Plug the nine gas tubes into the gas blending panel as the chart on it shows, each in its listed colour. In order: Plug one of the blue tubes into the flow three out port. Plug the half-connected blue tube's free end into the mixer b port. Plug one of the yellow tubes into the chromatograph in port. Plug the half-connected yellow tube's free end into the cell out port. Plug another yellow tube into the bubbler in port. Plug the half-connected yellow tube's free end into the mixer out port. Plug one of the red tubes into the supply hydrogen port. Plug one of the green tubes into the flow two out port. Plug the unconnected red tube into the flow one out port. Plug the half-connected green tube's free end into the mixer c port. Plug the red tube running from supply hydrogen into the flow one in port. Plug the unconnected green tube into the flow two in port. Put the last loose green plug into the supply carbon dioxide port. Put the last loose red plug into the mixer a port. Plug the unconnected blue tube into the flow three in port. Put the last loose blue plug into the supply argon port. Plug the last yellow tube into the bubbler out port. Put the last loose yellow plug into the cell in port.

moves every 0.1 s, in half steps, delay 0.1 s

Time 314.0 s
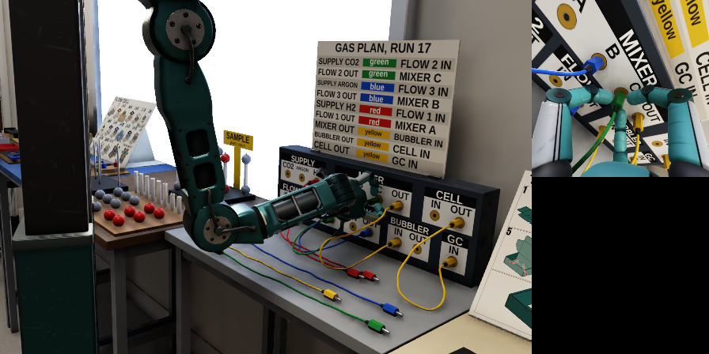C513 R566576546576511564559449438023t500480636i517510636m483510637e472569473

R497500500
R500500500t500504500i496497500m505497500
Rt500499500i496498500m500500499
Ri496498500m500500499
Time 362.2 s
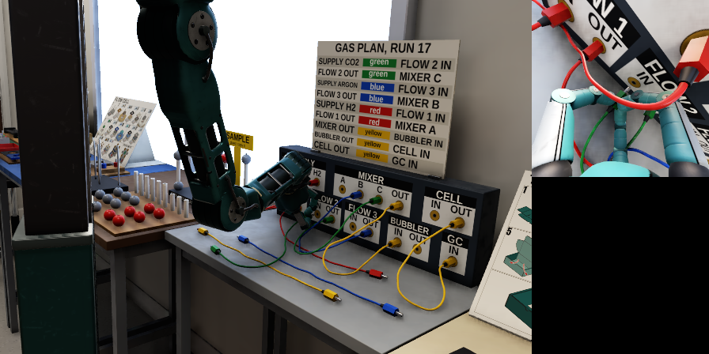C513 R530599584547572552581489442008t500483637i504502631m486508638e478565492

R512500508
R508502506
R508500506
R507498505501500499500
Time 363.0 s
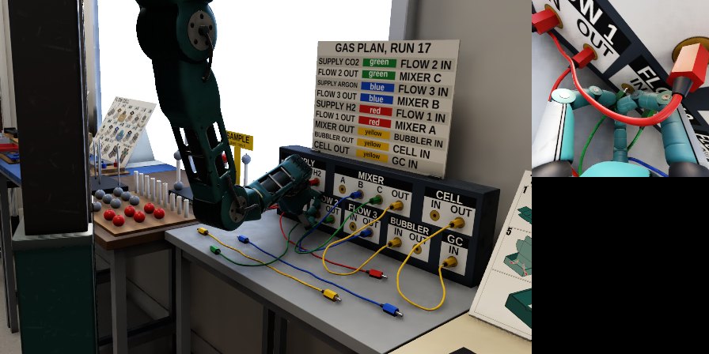C513 R533598586555561557578486439008t500484637i504502631m486508638e475566490

R505492503514500482500
R507496505506500492500
R511496506
R511496506
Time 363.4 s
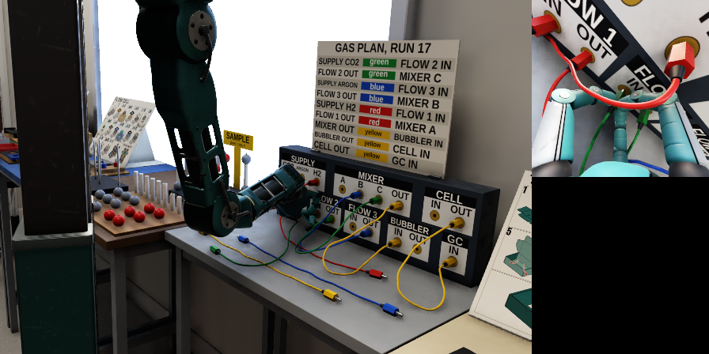C513 R534598586560553560577483438008t500483637i504502631m486508638e474567487

hold
hold
R505496503t500508495i500500501m510494493
R504496502t500503497i505503503m504497496
Rt500498499i512507505m498501498
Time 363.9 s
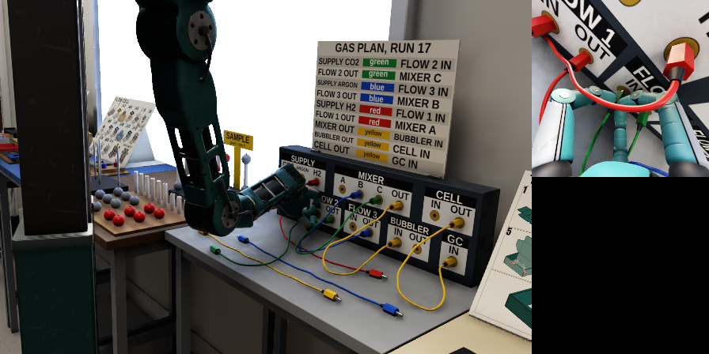C513 R534598586560553560577483438008t500483637i504502631m486508638e474567487

R503498503502500496500t500496500i513508505m496502499
R501500501504498486500t500496500m496502499
R496506498504498475500m496502500
R496506498506500468500t500499500i503502501
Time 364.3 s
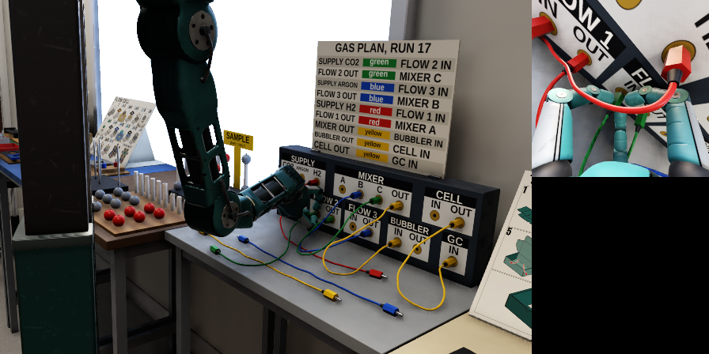C513 R535597586565545561575477438024t500479637i517510636m483510636e472568486

R496508498505500466500i501501500
R497506500505500466500t500501500
R497506500505500466500m501499500
R497506500505502466500
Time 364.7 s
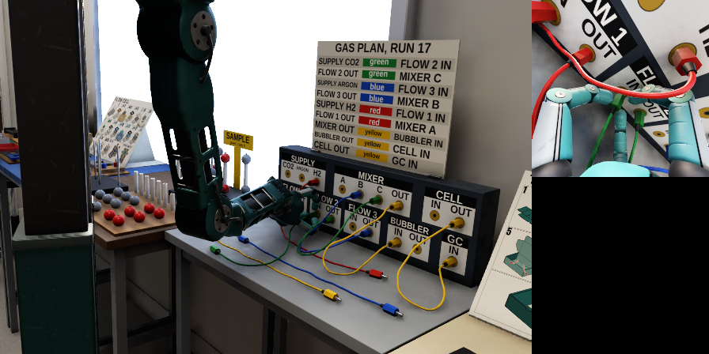C513 R534598586573528562568463437025t500479637i518510636m481511636e469569483

R496506498505502469500
R496504498504502480500
hold
hold
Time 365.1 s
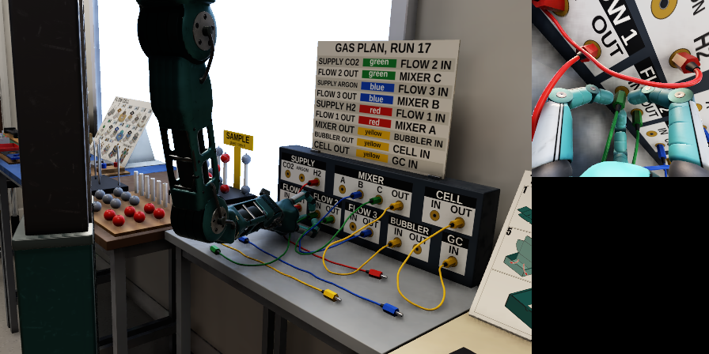C513 R534599586578512562559453435024t500480637i518510636m482510636e468569483

Rt500503500i498499500m502499500
Rt500505500i496498500m504498500
hold
Rt500504500i496498500m504498500
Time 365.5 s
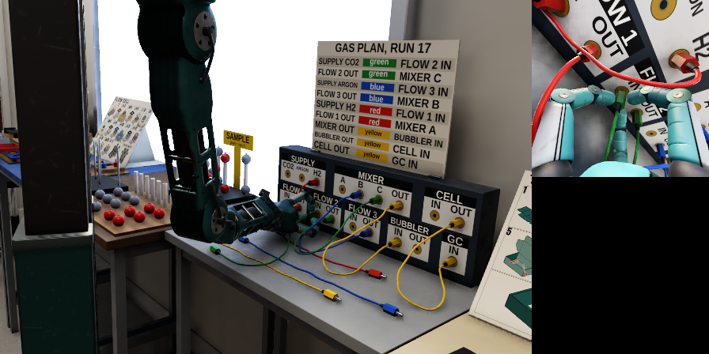C513 R534599586578512562559453435017t500484637i515509636m485509636e468569483

Rt500504500i496498500m504498500
Rt500499500i496498500m500500501
Ri496498500m499500500
Rt500507495i491495493m510494493
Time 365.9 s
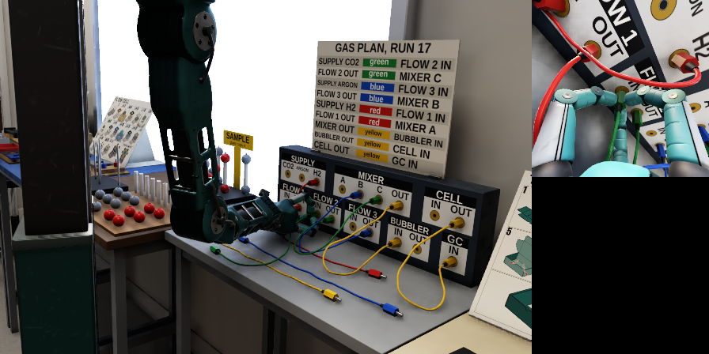C513 R533599586578512562559453435014t500484637i512507637m486508637e468569483

R501500501t500515490i484491486m518489485
Ri484491485m519489485
Rt500514490i483490484m519489484
R503502500i483490485m518490485
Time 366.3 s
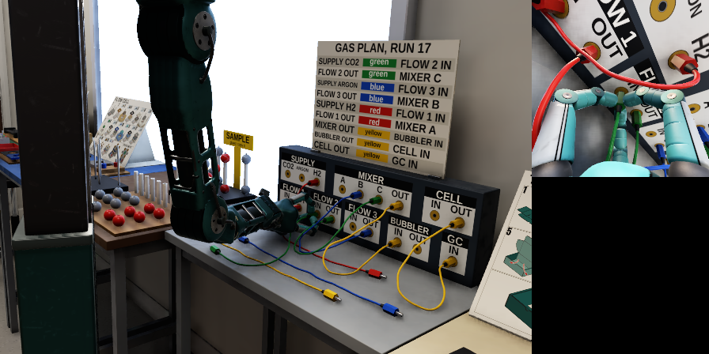C513 R534598586578512562559453435011t500487636i511507636m487507636e468569483

R504502502t500513491m518490486
R507502505t500515489i481489483m520489483
R511502506499500499500t500517488i479488481m522487481
R512502508t500518486i477487478m524486478
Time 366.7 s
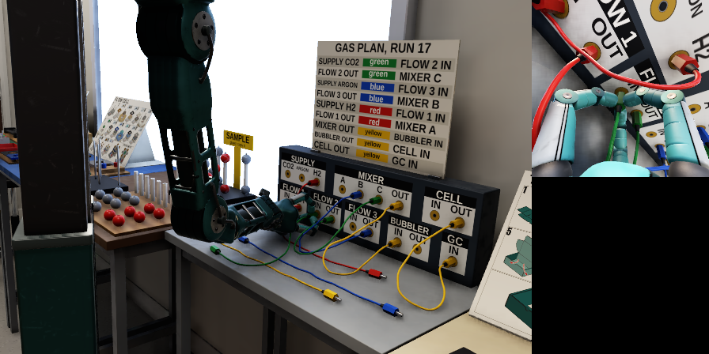C513 R534598587577512562559452435011t500487636i511507636m487507636e468569483

R515502511501500499500
R518502514
R520502514
hold
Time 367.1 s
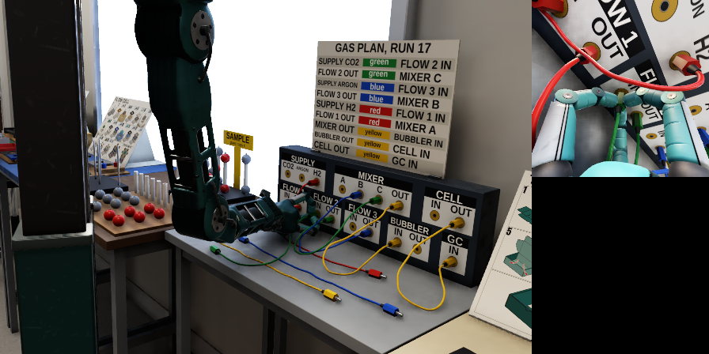C513 R535598587577511562559453435010t500487635i511507636m488507636e469568485

Rt500517487i478487479m523487479
R508502506t500511491i484491486m517490486
R504502502t500499498i497498496m504498496
R503502500t500491501i508504501m494504501
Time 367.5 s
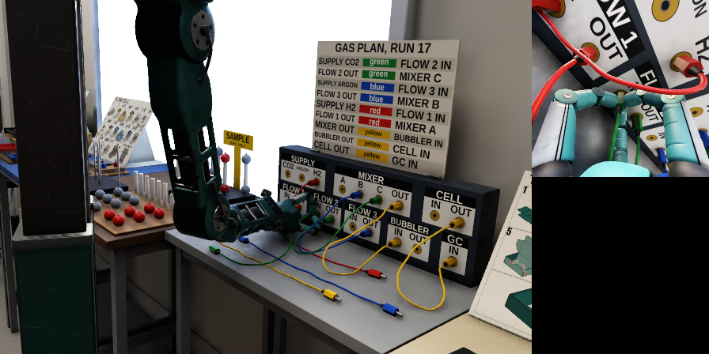C513 R535598588578511562559453435010t500487635i511507636m488507635e469568485

R501502499t500489502i509505501m491505501
R497500497t500489502i510506502m490506502
Rt500496501i505503501m495503501
Rm499501500
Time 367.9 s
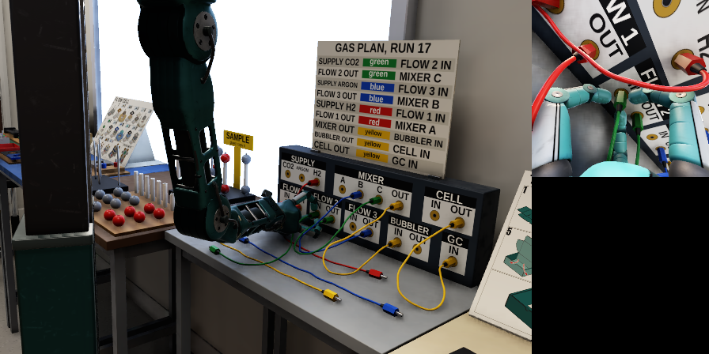C513 R535599587578511562559453435032t500475637i521512637m479512636e469569484

Rt500502500
Ri499500500
hold
hold
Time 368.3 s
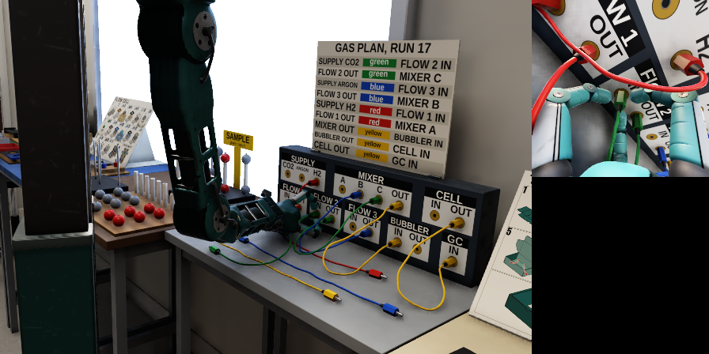C513 R535599587578511562559453435030t500477637i520512637m479512636e469569484

hold
R497500500
hold
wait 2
R487496488
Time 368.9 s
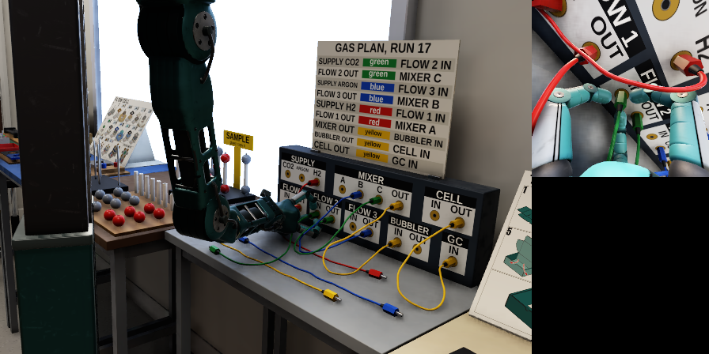C513 R535599587578511562559453435030t500477637i520512637m479512636e469569484

R473490479
R467488475
R467486475
R467488475
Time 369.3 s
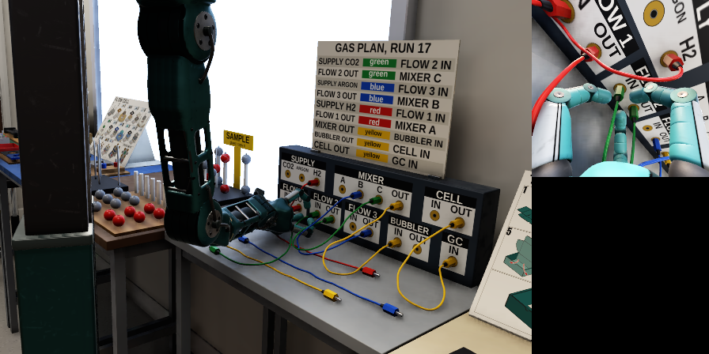C513 R528596582578511562559453435030t500477637i520512637m479512636e464570477

R469488474
R468488473
R462484469t500499500
R454472460498500510500
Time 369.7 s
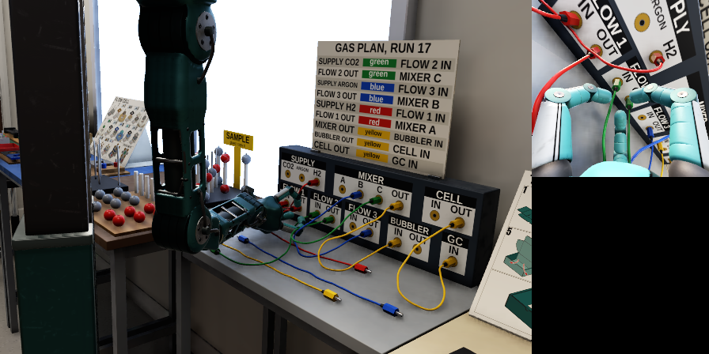C513 R521593576578511562559452435030t500477637i520512637m479512636e460570469

R449458452497498524500
R460452452495496539500
R473452460490496552500
R475458460488494559500
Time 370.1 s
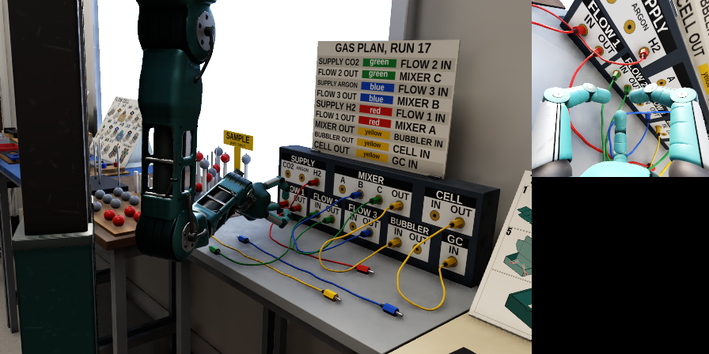C513 R512585566570535563572468438031t500476637i520512637m479512636e456570461

R470468457488494562500
R465484454489494563500
R460498452489494563500t500501500
R459508454489494563500
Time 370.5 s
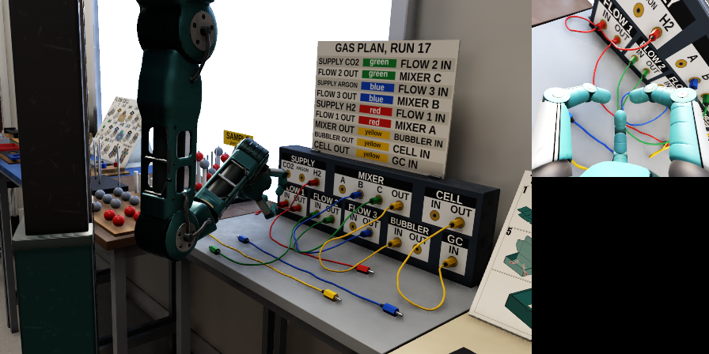C513 R503582556543566561582499443031t500476637i520512637m479512636e456570463

R460514455488494562500
R462518457488492564500
R462520457488492564500
R462522457488494564500
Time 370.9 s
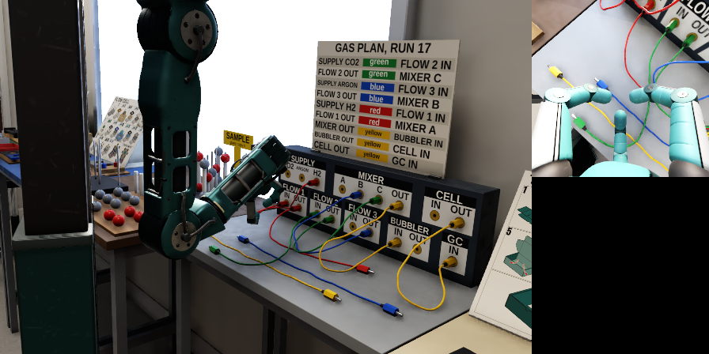C513 R493586546504583556578532446030t500477637i520512637m479512636e457570466

R460524458488494564500
R459524459488494562500
R457526458489494557500
R457526461493496541500
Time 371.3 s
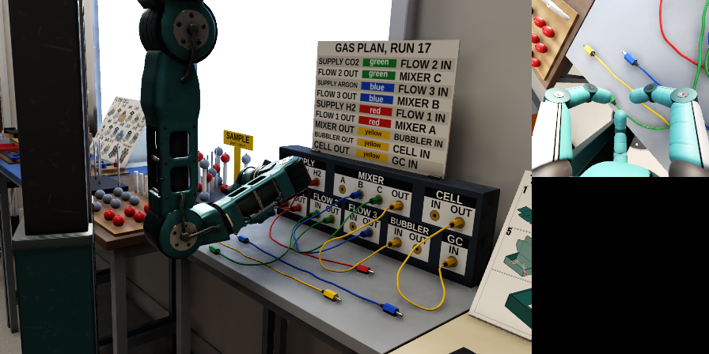C513 R482591537464580548558560445030t500477637i520512637m479512636e458570467

R460524466494498521500
R474514480497498508500
hold
hold
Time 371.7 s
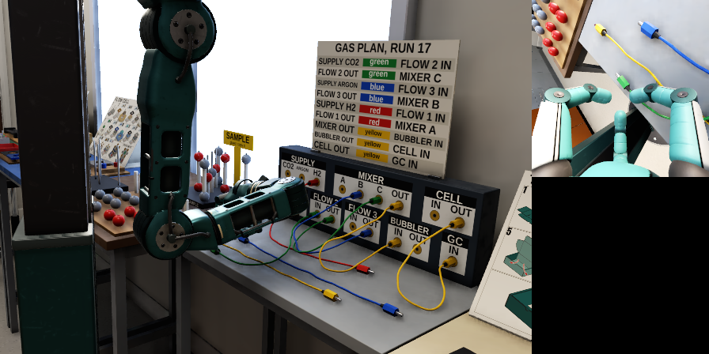C513 R476594532455577546553564444030t500477637i520512637m479512636e454570465

R503500500
R500502500
R491512508500502500500
R483524517
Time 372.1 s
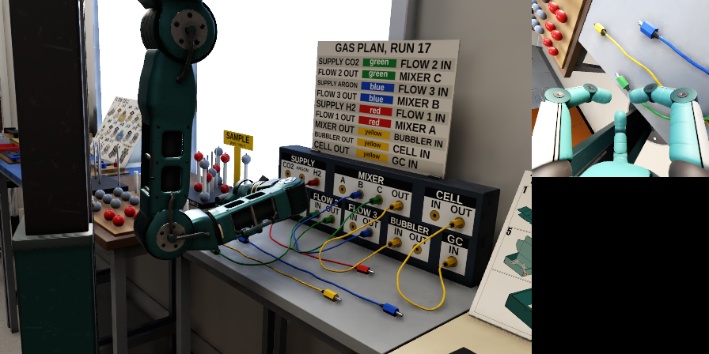C513 R476595533456577546552564444030t500477637i520512637m479512636e453570465

R479534521500504500500
R479538524
R480538520501504499500
R485536516
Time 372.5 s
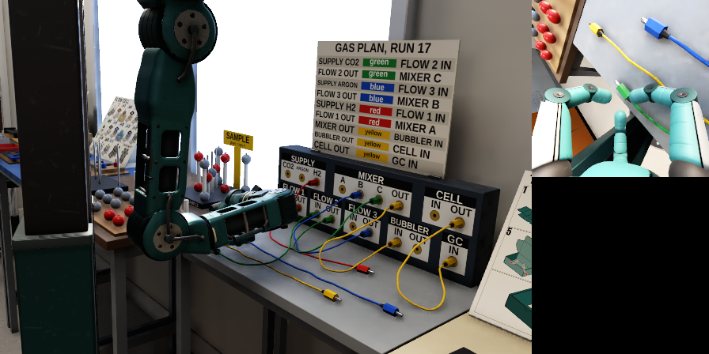C513 R472603538457577547551564443030t500477637i520512637m479512636e451570463

R488528511
R494518508
R498508504
R499504501
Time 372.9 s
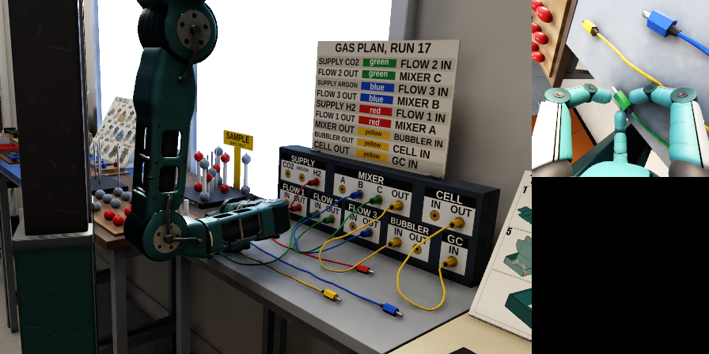C513 R470607539457577548551564443029t500477637i519511636m479512636e451570462

R499504501499500501500
hold
Ri502501501
Rt500503500i499499501m502499500
Rt500505500i497498501m504498500
Rm504498500
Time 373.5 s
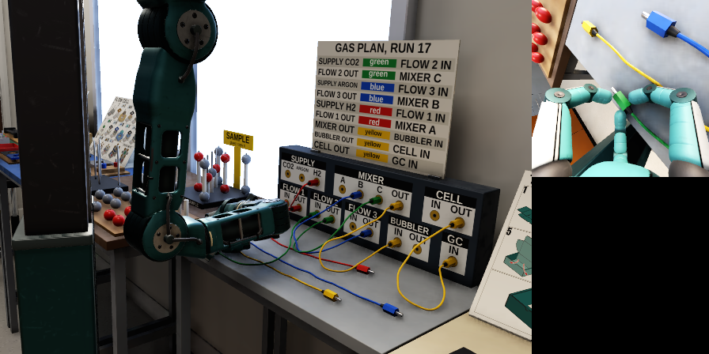C513 R470607540458577548551564443024t500481637i517510636m482511636e451570462

Rt500504500i496498500m504498500
Rt500504500i496498500m504498500
Rt500504500i496498500m504498500
Rt500504500i499499500m502499500
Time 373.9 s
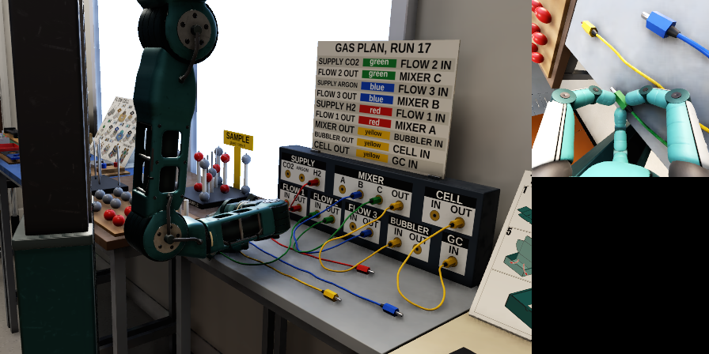C513 R470607540458577548551564443017t500485637i514508637m485509637e451570462

Rt500504500i501500500m500500499
Rt500500499i499499499m502499499
R499502499t500501498i496497497m505497497
Rt500502496i492496495m508495495
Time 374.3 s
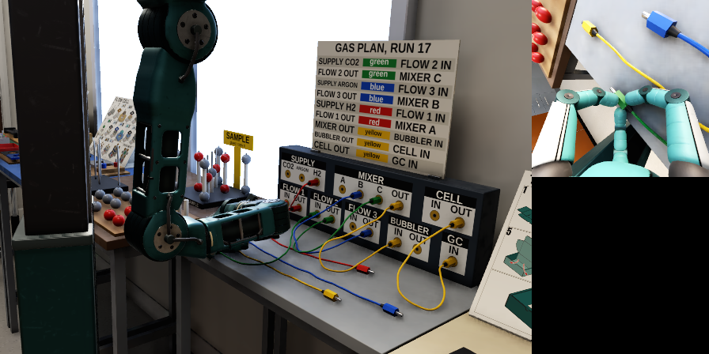C513 R470607540458577548551564443015t500487636i514508636m485509637e451570462

Rt500504497i490495494m510494494
Rm509495494
hold
hold
